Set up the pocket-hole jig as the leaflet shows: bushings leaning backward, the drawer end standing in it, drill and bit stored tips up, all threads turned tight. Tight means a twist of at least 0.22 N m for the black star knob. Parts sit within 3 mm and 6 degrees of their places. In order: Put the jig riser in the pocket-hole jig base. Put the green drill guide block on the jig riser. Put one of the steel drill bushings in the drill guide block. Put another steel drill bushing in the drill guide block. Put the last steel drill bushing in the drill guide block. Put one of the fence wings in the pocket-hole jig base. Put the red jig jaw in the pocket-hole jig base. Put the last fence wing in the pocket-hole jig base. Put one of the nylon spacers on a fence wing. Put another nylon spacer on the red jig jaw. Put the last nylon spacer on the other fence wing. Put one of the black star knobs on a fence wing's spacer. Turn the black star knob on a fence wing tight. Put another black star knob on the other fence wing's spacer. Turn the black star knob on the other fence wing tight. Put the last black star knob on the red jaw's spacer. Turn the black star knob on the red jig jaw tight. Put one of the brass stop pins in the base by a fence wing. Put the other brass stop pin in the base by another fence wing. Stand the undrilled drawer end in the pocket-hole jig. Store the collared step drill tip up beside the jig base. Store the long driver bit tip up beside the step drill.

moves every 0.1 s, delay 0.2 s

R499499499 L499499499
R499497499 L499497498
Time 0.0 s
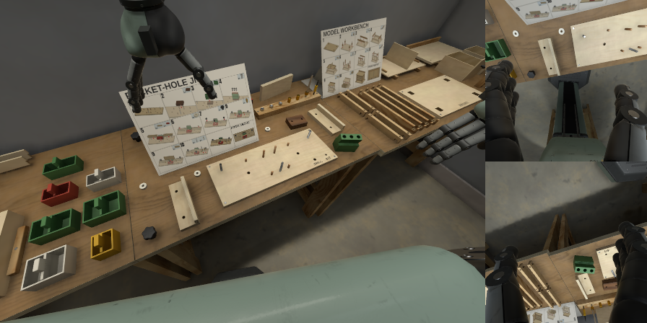C554 R630582322500600501401500485126t500425645i523574647m500574647r477574647e623491248 L466556334500600500599500515126t500576645i523426647m500426647r477426647e420479272 E491553

R499492498e500493502 L499493498e501494501
R499485498e501486501 L499486499e500486502
R499479498e501480502 L499480499e501480502
R499475498e499478502 L499476498e502478500
R499472499e498476502 L499472498e504477499
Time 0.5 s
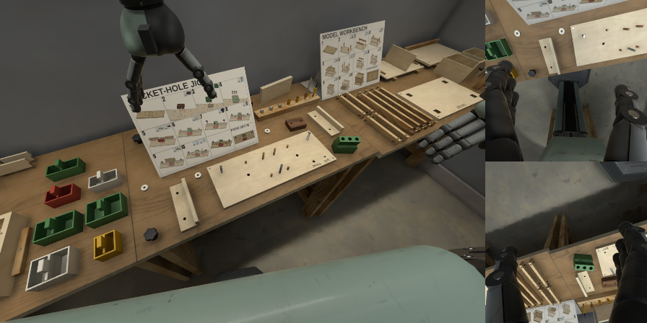C554 R630582322500600501401500485126t500425645i523574647m500574647r477574647e623492247 L466555334500600500599500515126t500576645i523426647m500426647r477426647e420480272 E491553

R499475499e499478502 L499475499e503479500
R499478499e500479502 L499478499e502480501
R499479499e500480502 L499480498e501480501
R499479499e500480502 L499479498e501480501
R499480498e501481502 L498480499e501481501
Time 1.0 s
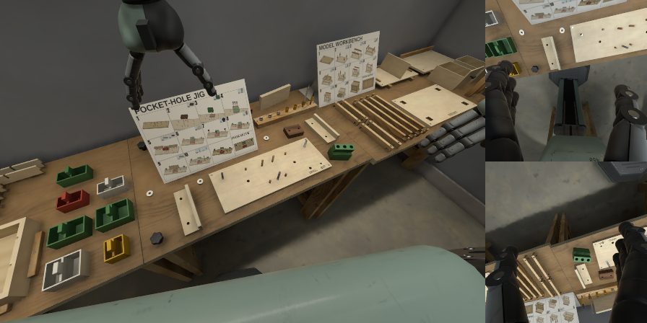C554 R630580322500600501401500485126t500425645i523574647m500574647r477574647e622491247 L466554334500600499599500515126t500576645i523426647m500426647r477426647e421479271 E491553

R499479498e500480502 L499479499e501480501
R499478499e500479502 L499479498e501480501
R499479499e501480502 L499480498e501480502
R499479499e501481502 L499480498e501480502
R499480499e501480502 L499481499e500481502
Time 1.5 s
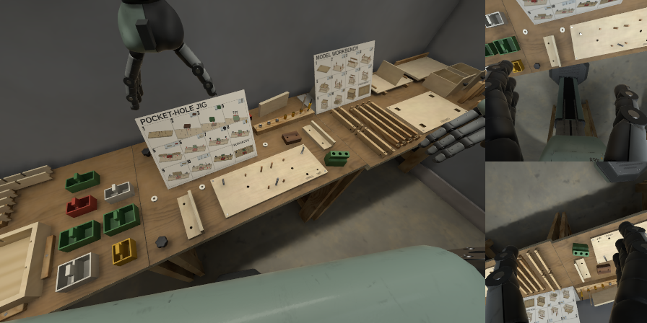C554 R630580322500600501401500485126t500425645i523574647m500574647r477574647e622491247 L466554334500600500599500515126t500576645i523426647m500426647r477426647e421479271 E491553

R499485498e502483503 L499486499e498483504
R499493498e502491502 L499493498
hold
hold
hold
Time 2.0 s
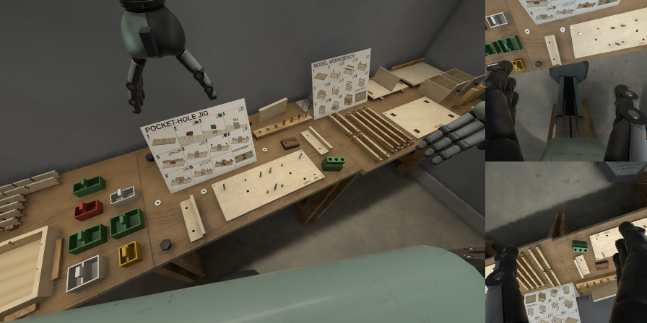C554 R630582322500600501401500485126t500425645i523574647m500574647r477574647e623491248 L466556334500600499599500515126t500576645i523426647m500426647r477426647e420479272 E491553

hold
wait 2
R499500498501501501500
R498501498501502503500
R498502498502502504500
R497504499503503505500
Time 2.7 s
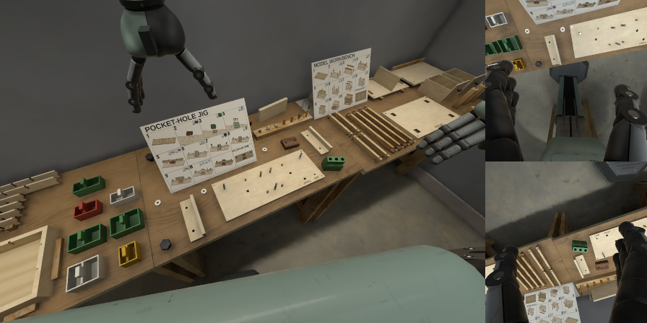C554 R630582322499600501401500486126t500425645i523574647m500574647r477574647e623491247 L466556334500600499599500515126t500576645i523426647m500426647r477426647e420479272 E491553

R496505499503504506500
R495506499503504507500
R493507500503505508500
R491508501504505510500
R490509502504505511500
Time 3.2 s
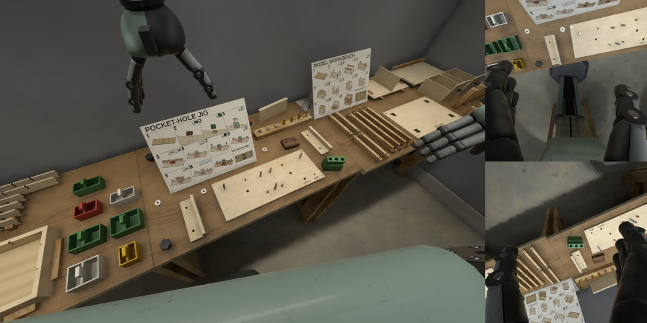C554 R629585322489599506401490491126t500425645i523574647m500574647r477574647e628497243 L466556334500600499599500515126t500576645i523426647m500426647r477426647e420479272 E491553

R488509503504505512500
R484509505504505513500
R481509507504504514500
R478509509504504515500
R475508511504504515500e514532498
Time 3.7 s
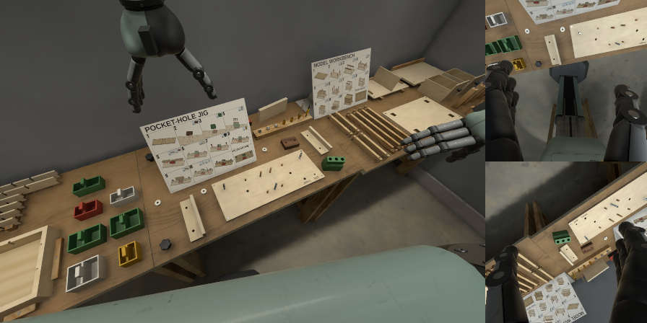C554 R622590324469594515405469499126t500425645i523574647m500574647r477574647e634508238 L466556334500600499599500515126t500576645i523426647m500426647r477426647e420479272 E491553

R472506512504503516500e514536501
R468504514504501517500e512534505
R465502516503500517500e510532509
R462499517502499516500e509532513
R459496517502498516500e508532515
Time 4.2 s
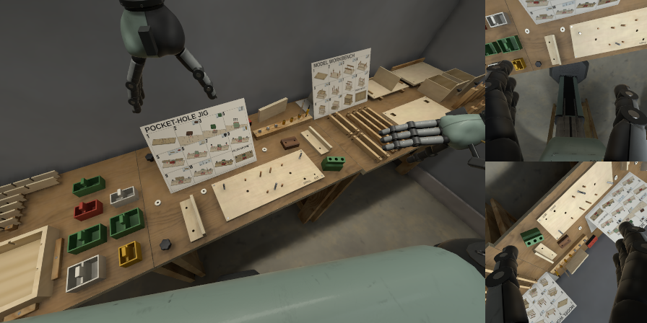C554 R608595332444579524419442501126t500425645i523574647m500574647r477574647e641525237 L466556334500600499599500515126t500576645i523426647m500426647r477426647e420479272 E491553

R457495516501497515500e506529519 L498499499
R455495513500495513500e502528525
R452497509498494510500e501525528
R449500506496493507500e499524534
R449502503494491503500e496518540
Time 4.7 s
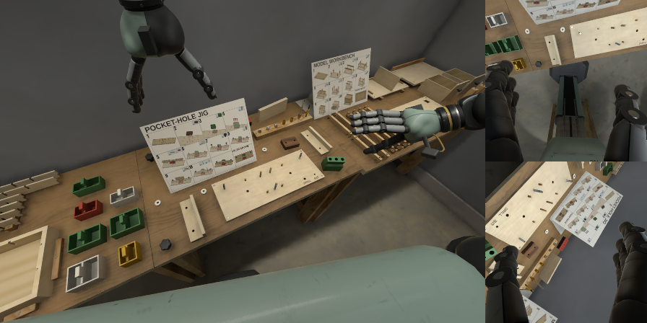C554 R585594341423560521438421497126t500425645i523574647m500574647r477574647e645541247 L466556334500600499599500515126t500576645i523426647m500426647r477426647e420479272 E491553

R451502500494490499500
R453502497494490497500
R457498495495490494500e488501541
R461498493496491492500e487492540
R464496493497490489500e483485541 Le502500501
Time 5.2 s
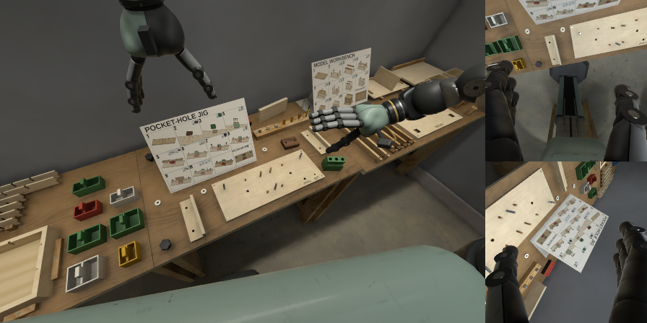C554 R559595343418557502443418495126t500425645i523574647m500574647r477574647e642550267 L466556334500600499599500515126t500576645i523426647m500426647r477426647e420479271 E491553

R469498492498491488500e481483538
R477497493499493487500e480480532
R482496493500493485500e481474530
R489495495501495484500e479472526
R493495496502496484500e479470522
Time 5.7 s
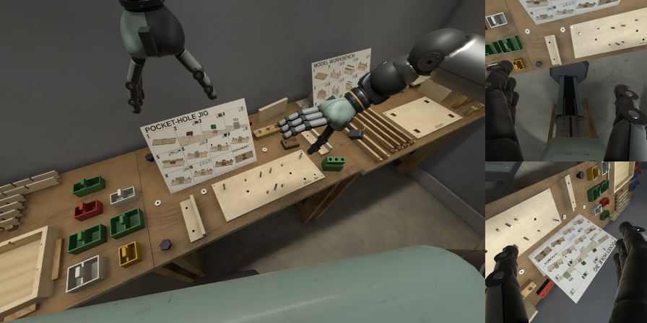C554 R542595339432572485429431489126t500425645i523574647m500574647r477574647e634542287 L466556334500600499599500515126t500576645i523426647m500426647r477426647e420479271 E491553

R497494497502497484500e479468518
R501493498503498484500e479468514
R505492500504499484500e480468510
R507492501504500485500e480469507
R509491501505501485500e481470504
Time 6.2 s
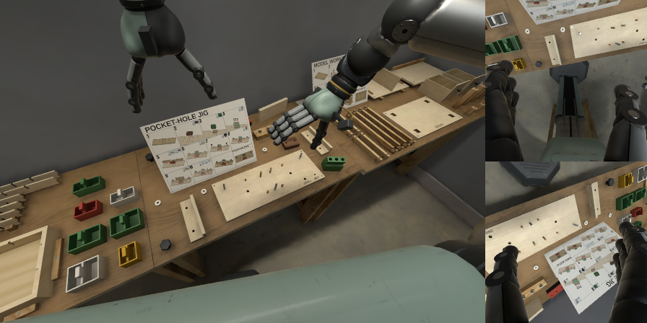C554 R539592338458589484412455482126t500425645i523574647m500574647r477574647e624526297 L466556333500600499599500515126t500576645i523426647m500426647r477426647e420478271 E491553

R510490501505501486500e482473502
R511489502505502487500e483474501
R511489502504502489500e485477499
R510490502504502490500e486480498
R510491502504502491500e487483498
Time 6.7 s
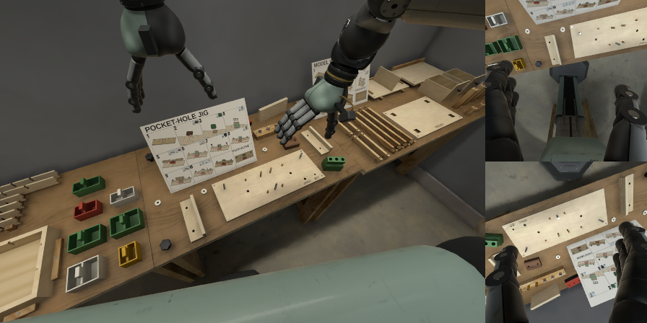C554 R546588340482598492404481482126t500425645i523574647m500574647r477574647e615511298 L466556333500600499599500515126t500576645i523426647m500426647r477426647e420478271 E491553

R509491501503502492500e489485498
R506492500503501494500e491488499
R505494500502501496500e493492499
R503496500501501497500
R501498499
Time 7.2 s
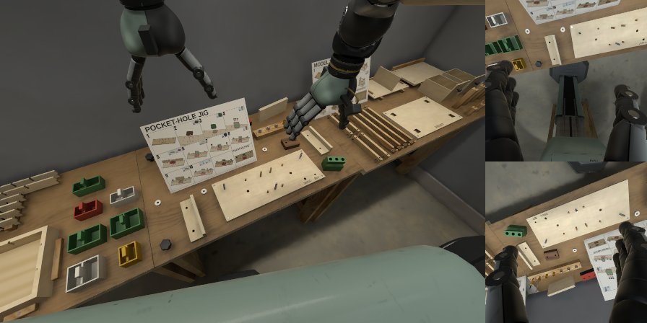C554 R551583341497600499401497484126t500425645i523574647m500574647r477574647e610502296 L466555333500600499599500515126t500576645i523426647m500426647r477426647e421478271 E491553

hold
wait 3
R499499498
R498498497
hold
hold
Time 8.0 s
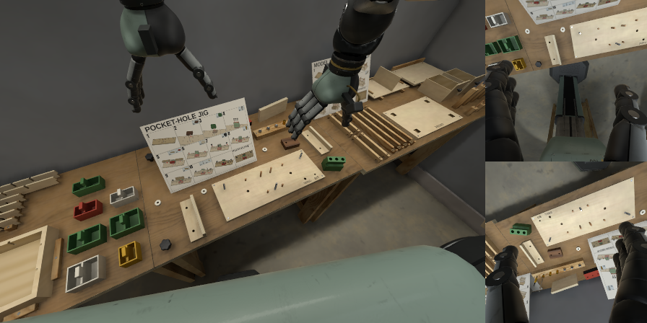C554 R552582342500600500401500485126t500425645i523574647m500574647r477574647e609500295 L466555333500600499599500515126t500576645i523426647m500426647r477426647e421478271 E491553

hold
R504504505e498498501 L499495498500498500500t500497500i500503500m500503500r500503500
R510511512e499501503 L499490498500496500500t500493500i500507500m500507500r500507500
R515523518e501509508 L498489500501494500500t500490500i500510500m500510500r500510500
R519536522 L497490500500493500500t500489500i500510500m500510500r500510500
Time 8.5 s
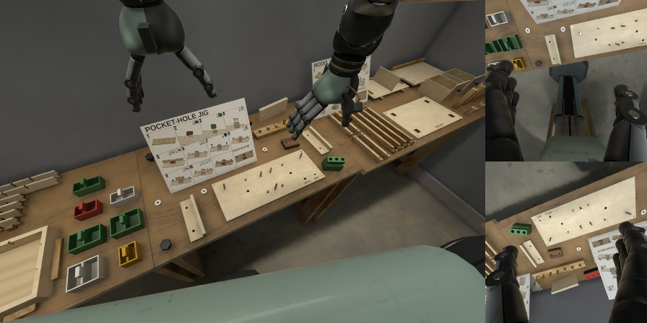C554 R554584344500600500401500485126t500425645i523574647m500574647r477574647e609500296 L466554333500600499598500518126t500573645i523429647m500429647r477429647e421478271 E491553

R521542522 L496491500500493500500t500490500i500510500m500510500r500510500
R522543520 L496491501500493500500t500492500i500510500m500510500r500510500e506496496
R524544516 L495491501500493500500t500494500i500504500m500504500r500504500e508495495
R524542512e512531509 L495491500500493500500t500494500i500504500m500504500r500504500e508495496
R525543509e515538507 L495491499500493500500t500499501i500503500m500503500r500503500e506497498
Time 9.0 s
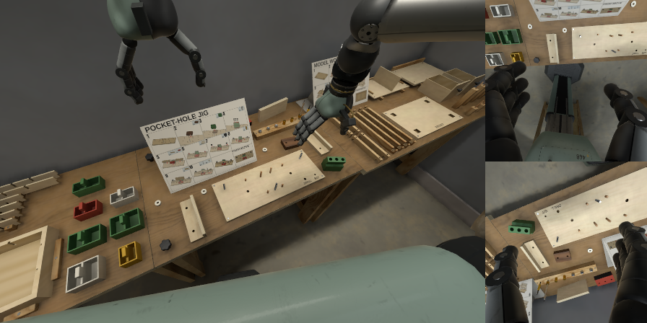C554 R565605355500600499401500485126t500425645i523574647m500574647r477574647e610509301 L465549334500600500595500530100t500560646i523443647m500443647r477443647e423476269 E491553

R526544508502500500500e515537504 L495491500500493500500t500504500i500501500m500501500r500501500
R526545507e513538503 L494491501500493500500t500501499i500501500m500501500r500501500
R526544506e511535502 L494492501501493500500t500497499
R525544505e508533502 L495499500500494500500t500490500i500505500m500505500r500505500
R524544504e506530501 L496504499500495500500t500498500i500501500m500501500r500501500
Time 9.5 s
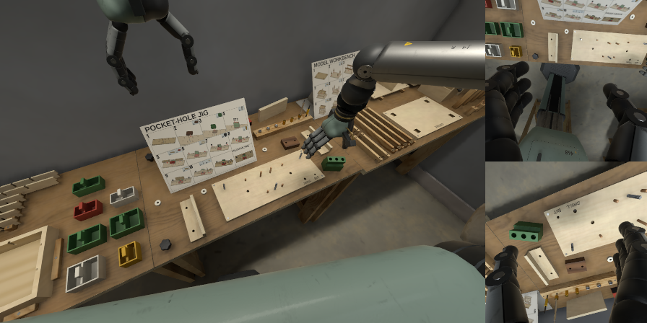C554 R580630361500600500401500485126t500425645i523574647m500574647r477574647e617528304 L462544336500600500590500543097t500560646i523445647m500445647r477445647e425474267 E491553

R519539502e504528501 L497504499500497500500t500497500i500501500m500501500r500501500
R513531501e503523501 Lt500501500i500498500m500498500r500498500
R506518499e501513501 L499500498
R501506498e498505502
Re498500502
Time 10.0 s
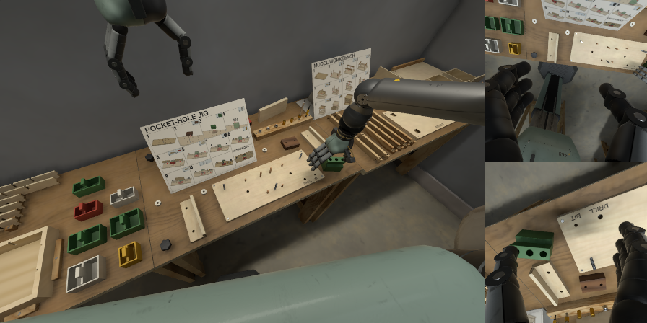C554 R591652362500600500401500485126t500425645i523574647m500574647r477574647e621544304 L461546336500600500588500548090t500555646i523447647m500447647r477447647e424475267 E491553

R498497499500500501500
hold
R500500498500500500500
hold
hold
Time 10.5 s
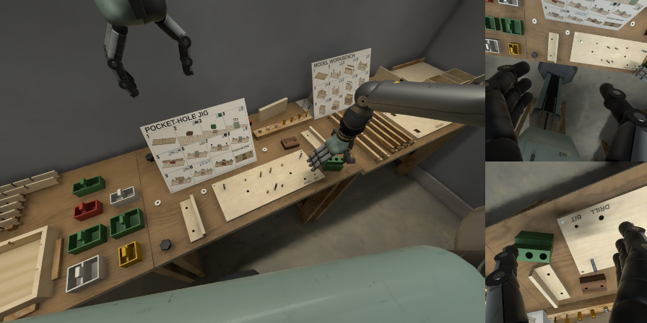C554 R591652363500600500401500485126t500425645i523574647m500574647r477574647e621545304 L461546336500600500588500548091t500555646i523446647m500446647r477446647e424475267 E491553

R499498499 L498499497
L498499496
L498499497
hold
hold
hold
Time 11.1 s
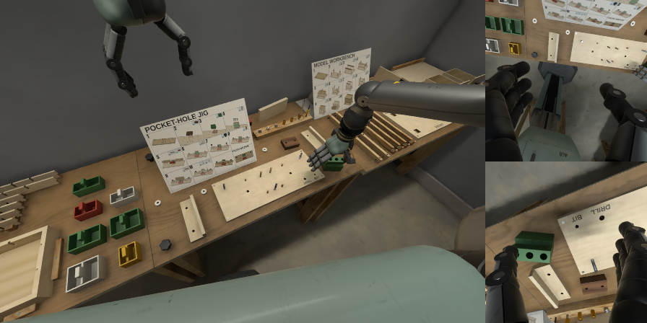C554 R591652363500600500401500485126t500425645i523574647m500574647r477574647e621545304 L461545335500600500588500548091t500555646i523446647m500446647r477446647e424475267 E491553

B504496494
B512488484
B521479472
B529471461
B536463451
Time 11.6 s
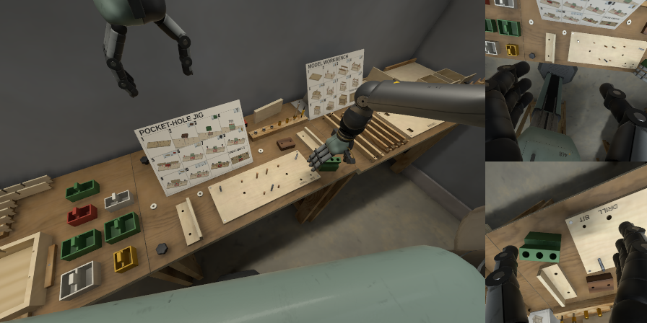C554 R592651364500600501401501485126t500425645i523574647m500574647r477574647e621545306 L461545336501600500588499548091t500555646i523446647m500446647r477446647e424475267 E491553

B540458445
B542455441
B542455441
B541456442
B537461448
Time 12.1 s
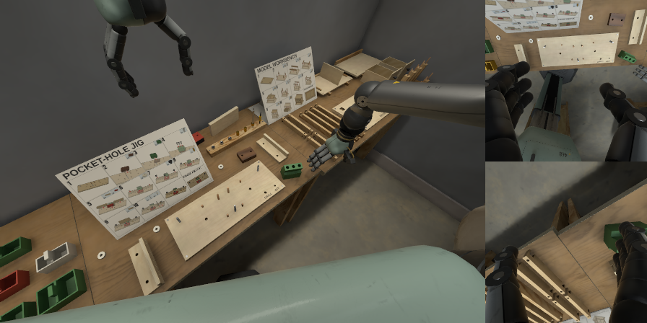C554 R591652362500600500401500485126t500425645i523574647m500574647r477574647e621544303 L461546335500600500588500548091t500555646i523446647m500446647r477446647e424475266 E491553

B532467455
B526473464
B519481474
B509491487
hold
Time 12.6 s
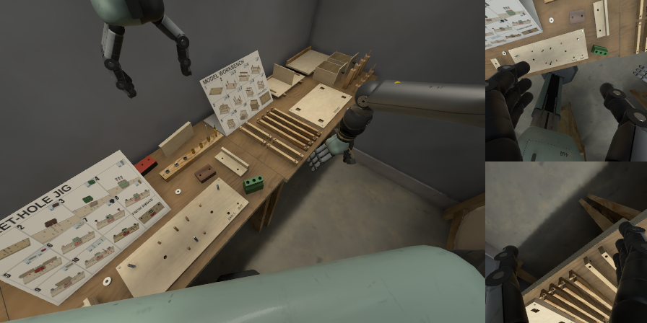C554 R590652362499600500401499485126t500425645i523574647m500574647r477574647e618544302 L460545335500600499588501548091t500555646i523446647m500446647r477446647e421475263 E491553

hold
L497499496
hold
hold
hold
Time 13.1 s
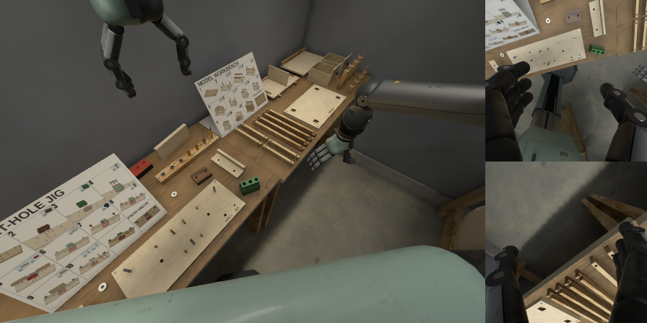C554 R591651363500600501401500485126t500425645i523574647m500574647r477574647e622544305 L461545335500600500588500548091t500555646i523446647m500446647r477446647e424475268 E491553

hold
hold
hold
L498500498
L499507502500499500500
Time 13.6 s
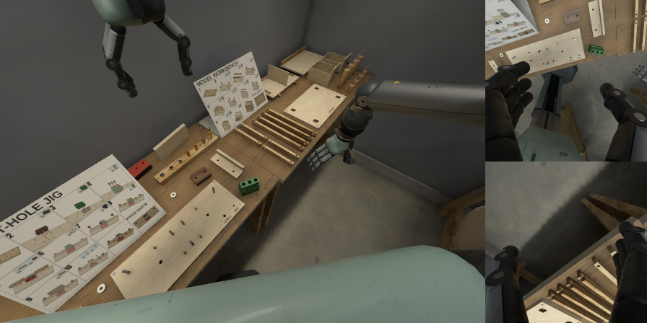C554 R591652362500600500401500485126t500425645i523574647m500574647r477574647e621545304 L461545335500600500588500548091t500555646i523446647m500446647r477446647e423475267 E491553

L499516505
L497531508500498500500
L495544509500497500500
L495550509500497499500
L495549509501497499500
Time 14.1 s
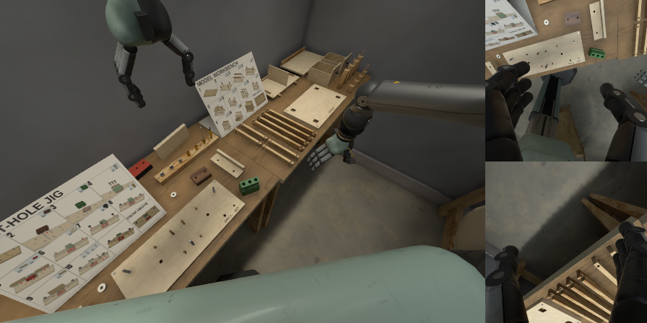C554 R591652363500600500401500485126t500425645i523574647m500574647r477574647e620545304 L460556338500600500586501550091t500555646i523446647m500446647r477446647e421478271 E491553

L496550509501497500500
L497550509501498500500
L497550510501498500500
L496549510500497500500e499524522
L495549509500497500500e501525521
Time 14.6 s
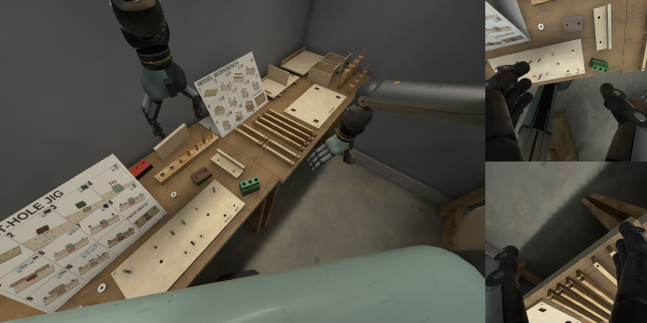C554 R591652363500600500401500485126t500425645i523574647m500574647r477574647e621545304 L459584344500600500584500554091t500555646i523446647m500446647r477446647e414491284 E491553

L496550509501497500500e501528521
L496551509501497499500e502530521
L496549510501497499500e499535521
L496549510501497500500e498541522
L496549509501497500500
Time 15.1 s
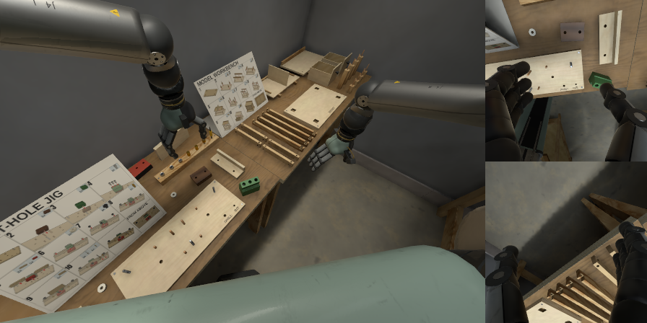C554 R591651362500600500401500485126t500425645i523574647m500574647r477574647e621544304 L457612350500600499581500559091t500555646i523446647m500446647r477446647e414505295 E491553

L497550510e503540517
L496550510501497500500e504544516
L496549509501497500500
L496550509501497500500e509544512
L497549510501497500500e508544509
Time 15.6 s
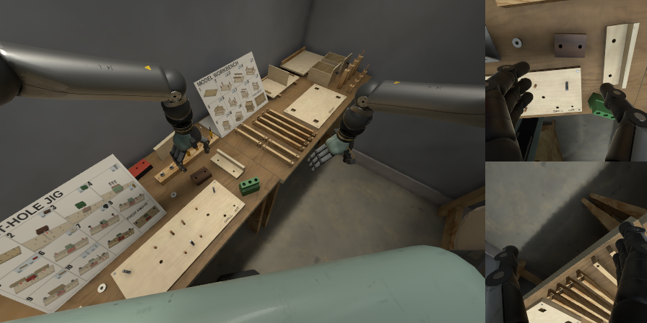C554 R591652362500600500401500485126t500425645i523574647m500574647r477574647e621545304 L455640357500600500577500563091t500555646i523446647m500446647r477446647e414528305 E491553

L497548509501497499500e513542507
L497543507e512536507
L497533504501498500500e510531504
L499519500
L499505499
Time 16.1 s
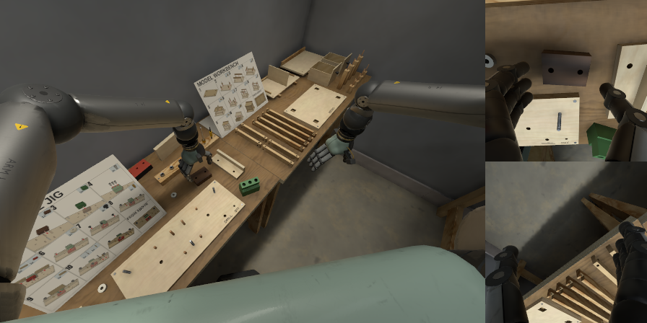C554 R591652362500600500401500485126t500425645i523574647m500574647r477574647e621545304 L454666362500600500575500567091t500555646i523446647m500446647r477446647e419549310 E491553

hold
L499499498
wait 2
L500499499
L500499500
hold
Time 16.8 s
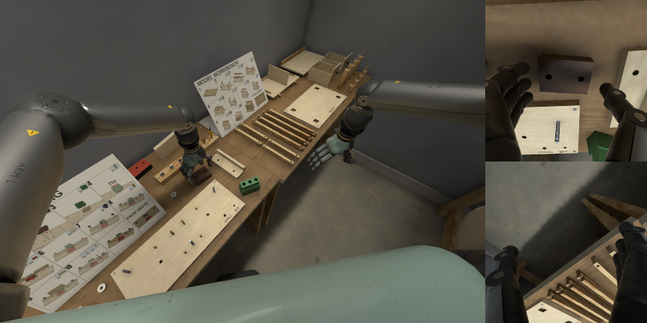C554 R591651362500600500401500485126t500425645i523574647m500574647r477574647e621544304 L454669362500600500574500567091t500555646i523446647m500446647r477446647e420553310 E491553

hold
L499499498
hold
L499503498
L498511497499501500500
L497517497
L498519498e505523499
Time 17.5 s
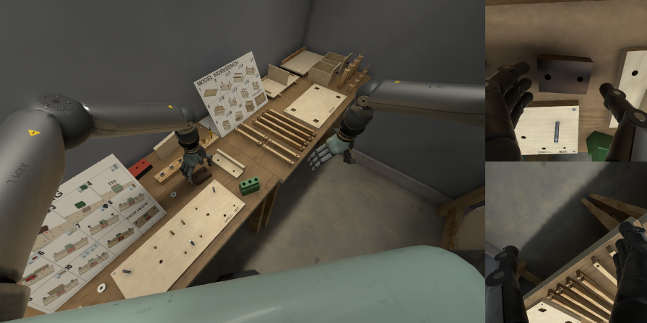C554 R591651362500600500401500485126t500425645i523574647m500574647r477574647e621544304 L454669362500600500574500567091t500555646i523446647m500446647r477446647e420554310 E491553

L499514498
L499507498
hold
hold
hold
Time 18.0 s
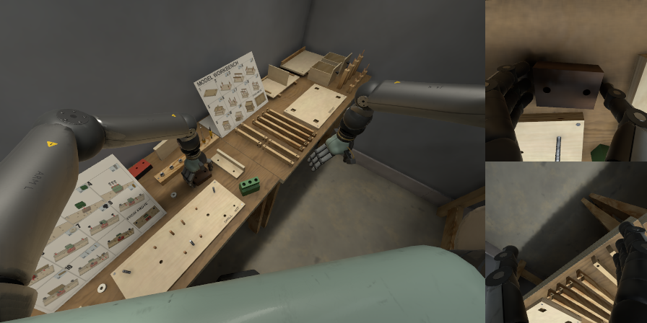C554 R591652362500600500401500485126t500425645i523574647m500574647r477574647e621544304 L453677362500600499574501567091t500555646i523446647m500446647r477446647e422561309 E491553

Lt500496500i500503500m500503500r500503500
Lt500495500i500504500m500504500r500504500
Li500504500m500504500r500504500
Li500504500m500504500r500504500
Li500505500m500505500r500505500
hold
Lt500498499i500505500m500505500r500505500
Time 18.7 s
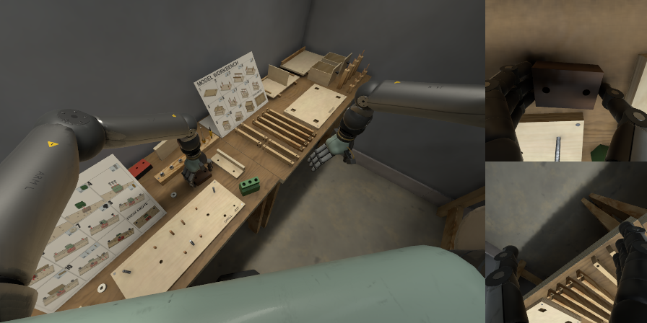C554 R591652362500600500401500485126t500425645i523574647m500574647r477574647e621544304 L453677362500600499575501567083t500551646i523450647m500450647r477450647e422561310 E491553

Lt500497499i500505500m500505500r500505500
Li500505500m500505500r500505500
Lt500500499i500500499m500500499r500500499
Lt500491500i500503500m500503500r500503500
Lt500481500i500507500m500507500r500507500
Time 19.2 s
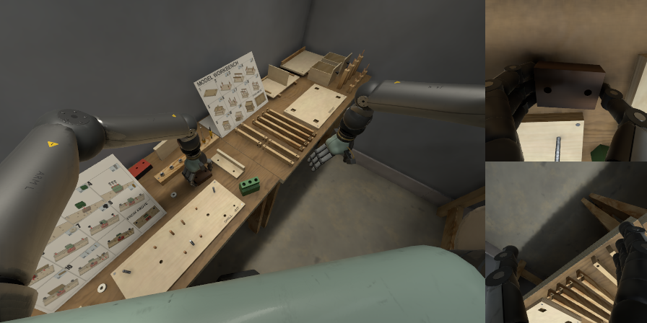C554 R591652362500600500401500485126t500425645i523574647m500574647r477574647e621544304 L453677362500600499575501567077t500551645i523455647m500455647r477456647e422561310 E491553

Lt500475498i500511499m500511499r500511499
Lt500477498i500512499m500512499r500512499
Lt500476497i500514499m500514499r500514499
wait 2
L499489498
L498479496500499500500
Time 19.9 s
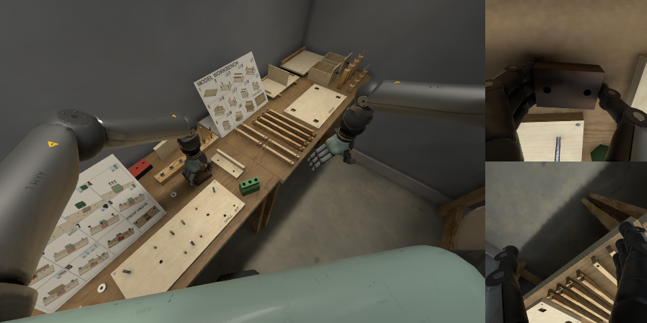C554 R591652362500600500401500485126t500425645i523574647m500574647r477574647e621544304 L453677362500600499575501567074t500548645i523456646m500456646r477456647e422562310 E491553

L495473483500498500500
L492473467500498500500
L490478457500498499500
L488485450500497500500
L488489447500497500500
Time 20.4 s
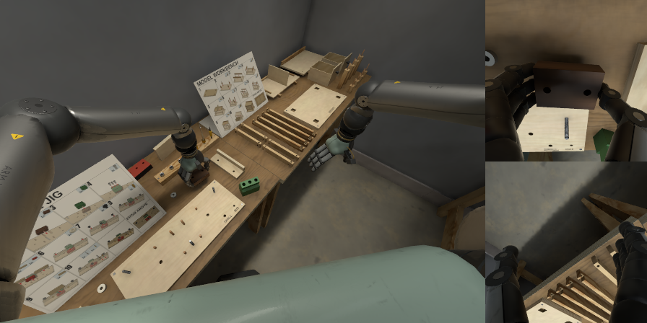C554 R591652362500600500401500485126t500425645i523574647m500574647r477574647e621544304 L452667355500600500573500568074t500548645i523456647m500456647r477456647e412553307 E491553

L489489448500497500500
L489489448499497500500
L489489448499497500500
L489490448500497500500e476493481
L489491449500498500500
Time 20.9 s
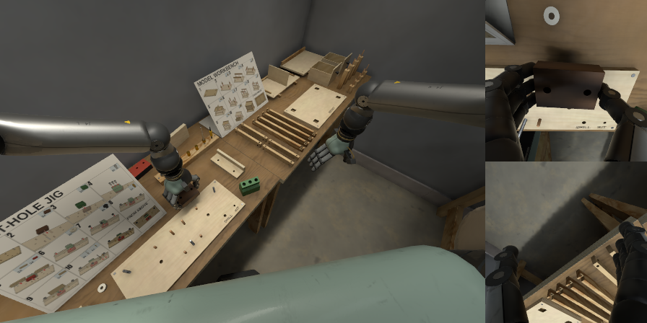C554 R591652362500600500401500485126t500425645i523574647m500574647r477574647e621545304 L446660327500600500569500572074t500548645i523456647m500456647r477456647e392548297 E491553

L491497459499498500500
L493504469499498500500
L497504484
L499501495
hold
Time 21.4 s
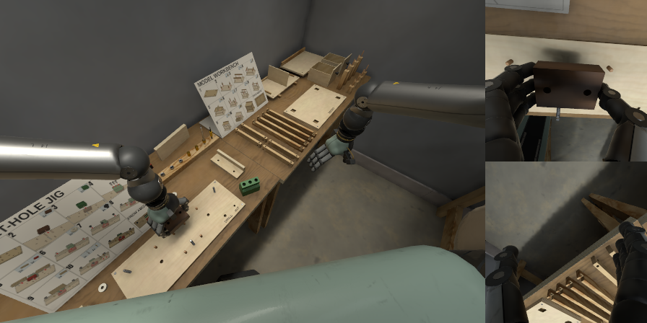C554 R591652363500600500401500485126t500425645i523574647m500574647r477574647e621545305 L441659304500600501566500575074t500548645i523456647m500456647r477456647e381548288 E491553

hold
hold
L499501498
L499503498
L499504498
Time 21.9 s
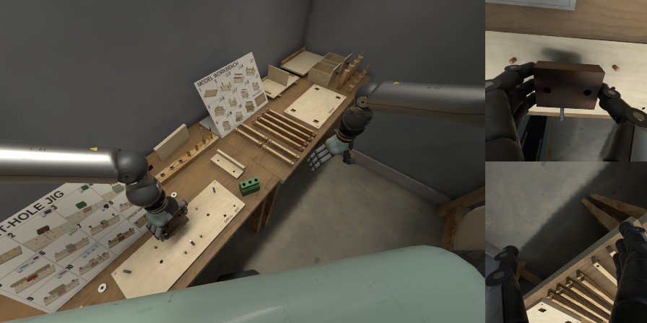C554 R591652363500600500401500485126t500425645i523574647m500574647r477574647e621545304 L441659303500600500566500575074t500548645i523456647m500456647r477456647e381548288 E491553

L500504497499500499500
L500504497
L499504498
L499504498
L500504498
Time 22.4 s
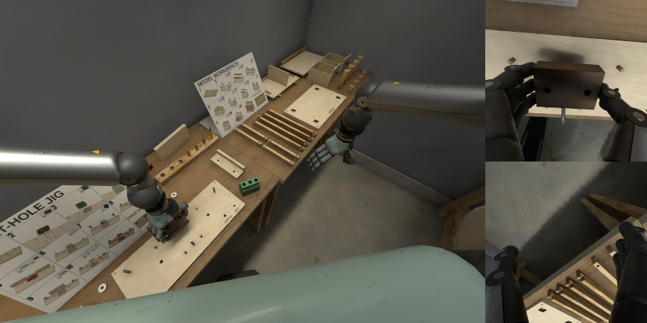C554 R591652363500600500401500485126t500425645i523574647m500574647r477574647e621545304 L441662302501600499566500575074t500548645i523456647m500456647r477456647e380550287 E491553

L500504499
L500504499
L499504499
L499504499
L499504499
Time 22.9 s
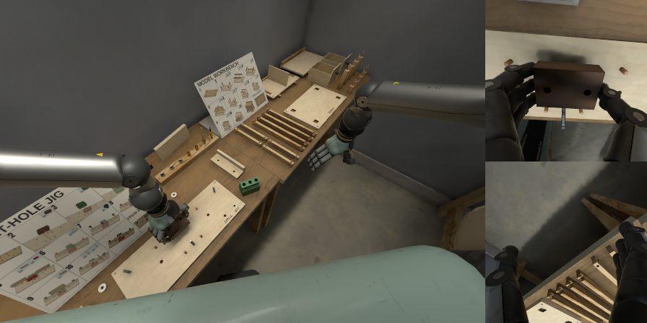C554 R591652363500600500401500485126t500425645i523574647m500574647r477574647e621545304 L441664302501600499566500575074t500548645i523456647m500456647r477456647e381552288 E491553

L500504499
L500505499
L500505498
L499504498
L499504499
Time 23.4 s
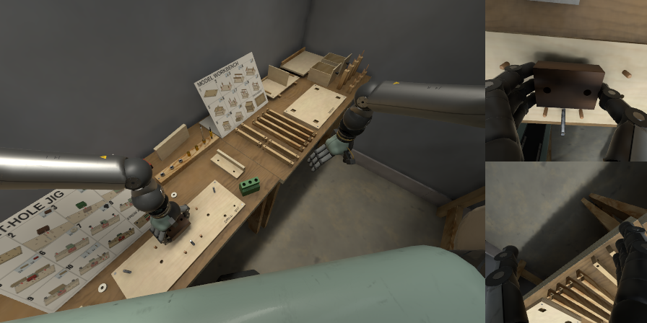C554 R591652363500600500401500485126t500425645i523574647m500574647r477574647e621545304 L441668302501600499566500575074t500548645i523456647m500456647r477456647e381554288 E491553

L500504499
L500504499
L500504499
L500504499
L499504499
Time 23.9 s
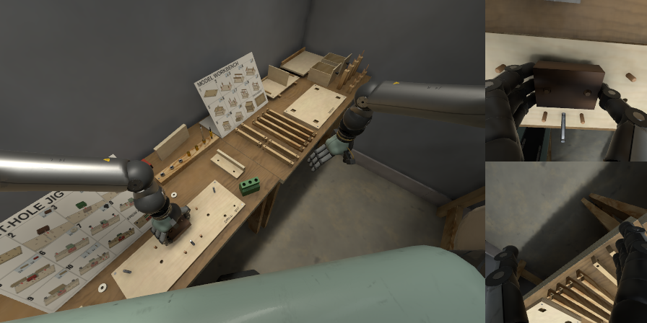C554 R591652363500600500401500485126t500425645i523574647m500574647r477574647e621545304 L441670302501600499566500575074t500548645i523456647m500456647r477456647e382556288 E491553

L499504499
L499504499
L500504499
L500504499
L500504499
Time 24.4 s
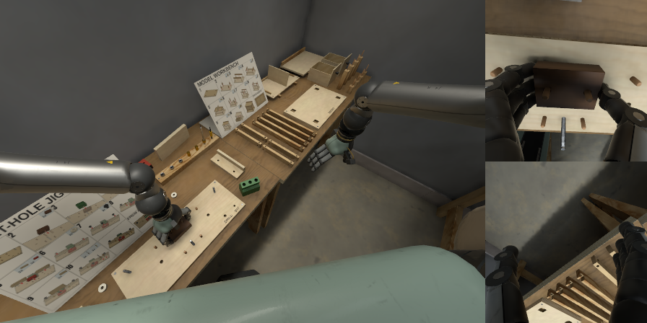C554 R591652363500600500401500485126t500425645i523574647m500574647r477574647e621545304 L441673302501600499566500575074t500548645i523456647m500456647r477456647e382557288 E491553

hold
L500499499
hold
hold
hold
hold
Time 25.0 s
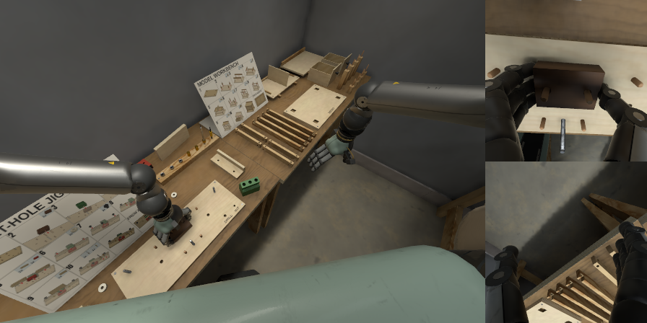C554 R591652363500600500401500485126t500425645i523574647m500574647r477574647e621545304 L441673302501600499566500575074t500548645i523456646m500456646r477456647e382558289 E491553

hold
Lt500487500i500508500m500508500r500508500
Lt500499500i500501500m500501500r500501500
Lt500501500i500499500m500499500r500499500
hold
Lt500501500i500499500m500499500r500499500
Li500499500m500499500r500499500
Lt500504500i500495500m500495500r500495500
Lt500506500i500493500m500493500r500493500
Lt500505500i500495500m500495500r500495500
Lt500501500
hold
